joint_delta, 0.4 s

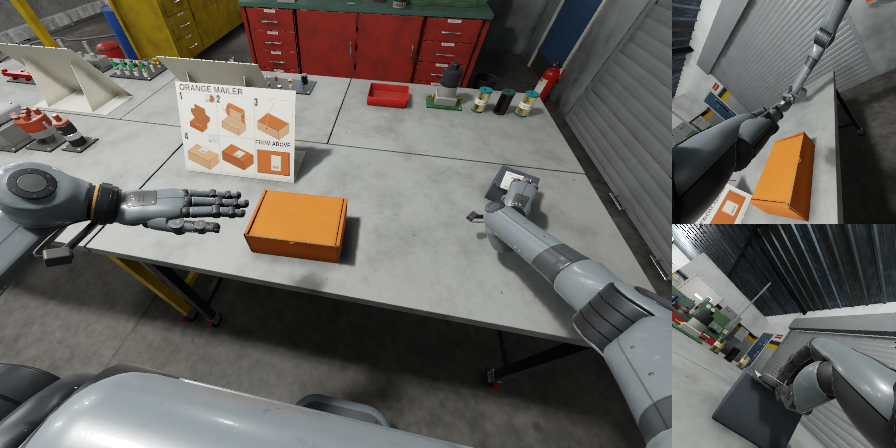R joints 47 37 -58 44 130 45 -52, 801 -413 85, 75 -34 -57, 51 -25 82, 0, tips 17 43 122, 24 57 124, 6 59 123, -13 56 121. L joints -37 60 31 116 -63 67 112, 366 325 245, 17 -25 -96, -50 81 -30, 27, tips 58 -103 74, 33 -143 96, 6 -150 105, -21 -141 101. Torso joints 765. Base. Camera 125 14 653, 61 12 -78, 19 -98 0

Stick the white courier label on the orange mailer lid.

R483647507750648558360500t501506498i499495498m500498499r500498500 L595499403406551514441499i500500500m500498497r500497496 B500500500
